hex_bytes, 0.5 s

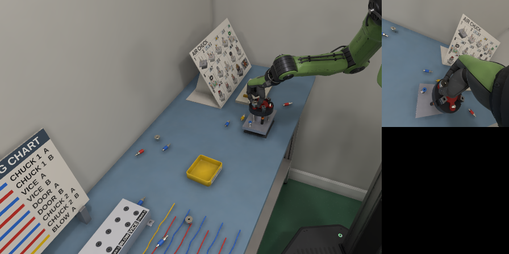R 206 748 1012, -2 100 -2, -59 0 81, 11, tips 15 28 124, 15 64 125, 7 45 74, -10 41 67. Base. Camera 898, -4 65 76, 100 7 0

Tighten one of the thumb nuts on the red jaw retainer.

800800800800800800E4472482B8038CC7D87FF800800800800800800800800800
